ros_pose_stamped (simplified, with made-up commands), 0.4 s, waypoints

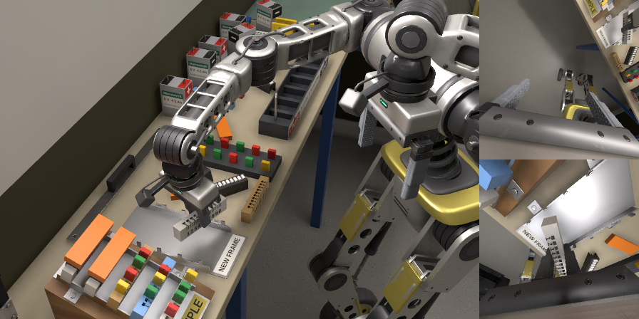R 515 18 940, -18 -10 -98, 46 -89 0, 19. L 298 272 1221, 0 0 -100, 0 -100 0, 110. Base. Camera 688 782 1735, -24 -73 -64, -95 32 0
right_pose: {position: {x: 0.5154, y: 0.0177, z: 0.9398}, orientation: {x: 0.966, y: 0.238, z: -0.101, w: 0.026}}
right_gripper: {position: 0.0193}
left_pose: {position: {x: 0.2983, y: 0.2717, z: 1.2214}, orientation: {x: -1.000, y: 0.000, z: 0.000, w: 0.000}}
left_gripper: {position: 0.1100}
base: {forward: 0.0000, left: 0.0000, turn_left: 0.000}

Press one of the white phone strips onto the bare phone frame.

right_pose: {position: {x: 0.4993, y: 0.0407, z: 0.9235}, orientation: {x: 0.904, y: 0.415, z: -0.097, w: 0.043}}
right_gripper: {position: 0.0000}
left_pose: {position: {x: 0.2982, y: 0.2718, z: 1.2214}, orientation: {x: -1.000, y: 0.000, z: 0.000, w: 0.000}}
